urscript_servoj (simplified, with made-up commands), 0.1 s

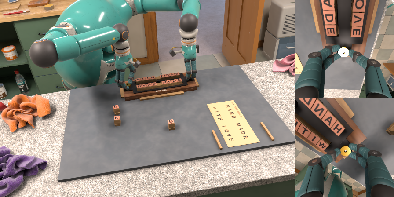R joints 120 78 -81 134 104 -83 168, 372 -175 918, 0 -1 -100, 5 -100 1, 19, tips 0 -18 145, 12 18 146, -12 17 146. L joints 118 38 -75 76 -84 92 -163, 564 19 918, 2 -1 -100, -68 73 -2, 18, tips 0 17 145, 12 -19 147, -12 -17 147. Torso joints 390. Base. Camera 1116 -920 1605, -52 61 -60, 80 60 -9
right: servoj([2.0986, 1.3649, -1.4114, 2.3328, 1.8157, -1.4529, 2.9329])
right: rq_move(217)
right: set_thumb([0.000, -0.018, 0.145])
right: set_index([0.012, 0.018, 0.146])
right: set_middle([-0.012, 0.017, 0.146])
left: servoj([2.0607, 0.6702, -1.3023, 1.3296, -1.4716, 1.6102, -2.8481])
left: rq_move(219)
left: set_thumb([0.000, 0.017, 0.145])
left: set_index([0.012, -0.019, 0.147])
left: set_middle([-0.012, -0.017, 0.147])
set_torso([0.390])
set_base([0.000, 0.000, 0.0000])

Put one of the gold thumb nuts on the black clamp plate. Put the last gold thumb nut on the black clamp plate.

right: servoj([2.0930, 1.3602, -1.4081, 2.3295, 1.8116, -1.4535, 2.8818])
right: rq_move(248)
right: set_thumb([0.000, -0.015, 0.144])
right: set_index([0.012, 0.015, 0.145])
right: set_middle([-0.012, 0.015, 0.145])
left: servoj([2.0583, 0.6675, -1.3038, 1.3251, -1.4668, 1.6117, -2.7981])
left: rq_move(248)
left: set_thumb([0.000, 0.014, 0.144])
left: set_index([0.012, -0.015, 0.146])
left: set_middle([-0.012, -0.015, 0.146])
set_base([0.000, 0.000, -0.0001])
